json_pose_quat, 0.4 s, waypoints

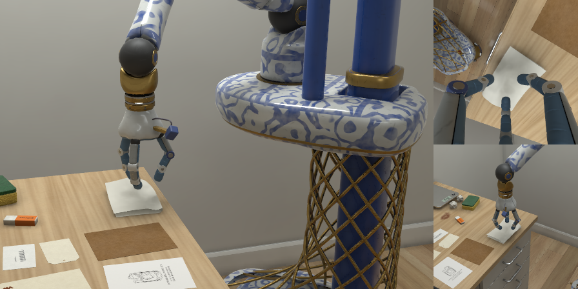R 172 535 817, -1 -2 -100, 72 69 -2, 48, tips 0 -32 147, 28 16 146, -27 16 147. Camera -562 1726 1362, 41 -86 -32, -90 -44 2
{"arm": {"position": [0.172, 0.535, 0.817], "rotation": [0.003, -0.391, -0.920, 0.010], "gripper": 0.048, "thumb": [0.000, -0.032, 0.147], "index": [0.028, 0.016, 0.146], "middle": [-0.027, 0.016, 0.147]}}

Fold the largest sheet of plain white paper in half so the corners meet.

{"arm": {"position": [0.171, 0.522, 0.813], "rotation": [0.006, -0.398, -0.917, 0.021], "gripper": 0.046, "index": [0.027, 0.016, 0.146], "middle": [-0.026, 0.015, 0.147]}}
